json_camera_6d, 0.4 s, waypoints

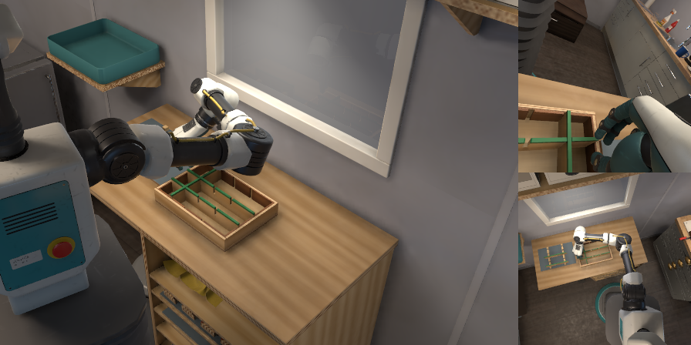R -212 -25 1653, -8 79 60, -96 10 -26, 16, tips 15 31 124, 23 62 125, 6 62 125, -10 40 66, -21 39 60. Base. Camera 1974, 3 -79 -62
{"arm": {"position": [-0.212, -0.025, 1.653], "rotation": [0.264, 0.600, -0.755, -0.961, 0.101, -0.256], "gripper": 0.016, "thumb": [0.015, 0.031, 0.124], "index": [0.023, 0.062, 0.125], "middle": [0.006, 0.062, 0.125], "ring": [-0.010, 0.040, 0.066], "little": [-0.021, 0.039, 0.060]}, "base": [0.000, 0.000, 0.000]}

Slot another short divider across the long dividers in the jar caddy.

{"arm": {"position": [-0.260, -0.035, 1.665], "rotation": [-0.046, 0.619, -0.784, -0.996, -0.088, -0.011], "gripper": 0.016, "thumb": [0.015, 0.031, 0.124], "index": [0.023, 0.062, 0.125], "middle": [0.006, 0.062, 0.125], "ring": [-0.010, 0.040, 0.066], "little": [-0.021, 0.039, 0.060]}, "base": [0.000, 0.000, 0.000]}
